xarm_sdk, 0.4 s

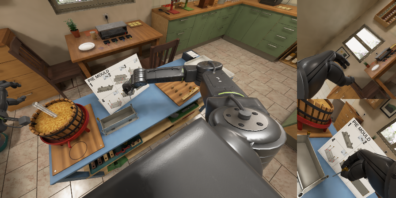R 527 -143 197, -1 -1 -100, 91 42 -1, 5, tips 13 30 104, 20 47 105, 4 49 106, -8 35 47, -18 35 43. L 591 260 403, 78 -13 -62, -61 11 -79, 32, tips 13 -17 105, 20 -62 106, 5 -61 105, -8 -34 55, -18 -33 50. Base. Head -31 55. Camera 117 -36 710, 49 -30 -82, -52 -85 0
right.set_servo_cartesian([527.1, -143.1, 197.3, -179.5, 0.3, 114.7])
right.set_gripper_position(56)
right.move_thumb(12.7, 30.3, 104.3)
right.move_index(20.1, 47.3, 105.5)
right.move_middle(4.5, 49.2, 105.5)
right.move_ring(-8.5, 35.2, 47.1)
right.move_little(-18.3, 34.7, 43.0)
left.set_servo_cartesian([590.6, 260.3, 402.8, -128.1, 0.2, -99.8])
left.set_gripper_position(337)
left.move_thumb(12.5, -17.1, 104.6)
left.move_index(19.8, -62.1, 105.6)
left.move_middle(5.0, -61.2, 105.4)
left.move_ring(-8.4, -33.8, 55.4)
left.move_little(-18.0, -33.0, 50.1)
base.move(0.0, 0.0, 0.0)
head.move(-31.5, 54.6)

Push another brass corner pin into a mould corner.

right.set_servo_cartesian([528.7, -136.7, 188.3, -179.8, 0.2, 116.7])
right.set_gripper_position(0)
right.move_thumb(12.7, 44.3, 99.3)
right.move_index(18.3, 39.5, 102.6)
right.move_middle(4.4, 40.5, 101.6)
right.move_ring(-8.5, 36.2, 47.1)
right.move_little(-17.9, 34.8, 42.9)
left.set_servo_cartesian([589.8, 259.5, 403.4, -128.0, 0.3, -99.8])
left.set_gripper_position(336)
left.move_thumb(12.7, -17.0, 104.5)
left.move_index(19.2, -62.6, 105.4)
left.move_middle(5.0, -61.1, 105.4)
left.move_ring(-8.4, -33.8, 55.0)
left.move_little(-17.5, -32.9, 49.6)
head.move(-31.3, 54.7)
